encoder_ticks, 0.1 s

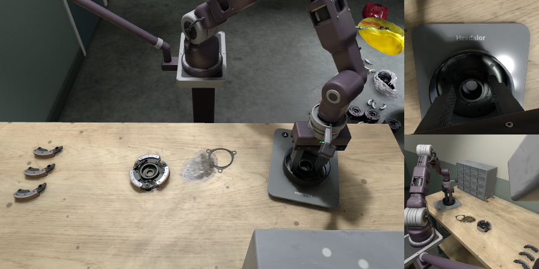R joints -45 42 -1 95 2 43 42, 452 265 37, -1 0 -100, 0 -100 0, 52. Camera 871 22 678, -63 -2 -78, -2 100 -1
1541,2527,2033,3125,2066,2543,2531,52

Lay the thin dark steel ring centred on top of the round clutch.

1541,2521,2033,3123,2066,2551,2531,52
